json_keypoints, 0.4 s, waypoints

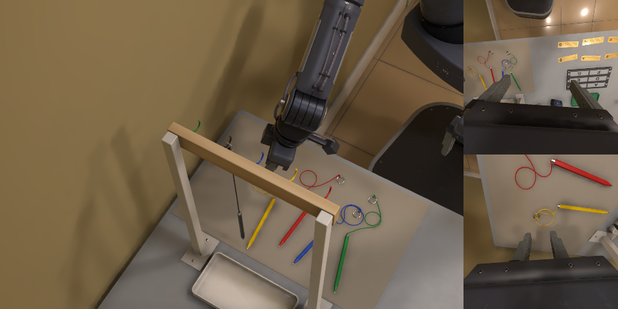R 621 -228 97, 13 -26 -96, 89 45 0, 34. L 504 140 326, 0 0 -100, 0 100 0, 110. Camera 1180 263 1422, -33 -37 -87, -66 75 -6
{"right": {"points": [605.8, -197.6, 211.5, 597.2, -240.6, 96.7, 645.3, -216.2, 96.6]}, "left": {"points": [504.0, 140.3, 445.7, 503.8, 205.3, 325.7, 503.9, 75.3, 325.7]}}

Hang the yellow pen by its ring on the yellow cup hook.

{"right": {"points": [608.2, -214.5, 161.5, 591.2, -246.9, 44.1, 641.9, -228.8, 44.1]}, "left": {"points": [503.8, 139.8, 445.8, 503.7, 204.8, 325.8, 503.7, 74.8, 325.8]}}
